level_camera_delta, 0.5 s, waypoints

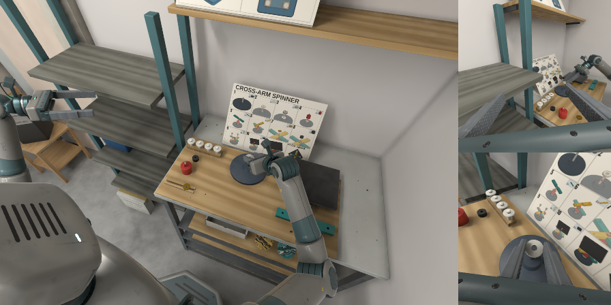R 103 741 586, -32 65 69, 91 0 42, 36. L -485 508 640, 92 20 34, 37 -13 -92, 128. Camera 851, 1 77 64, 100 -2 0

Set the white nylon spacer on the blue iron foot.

R502533498500500500490 L500500500500500500500
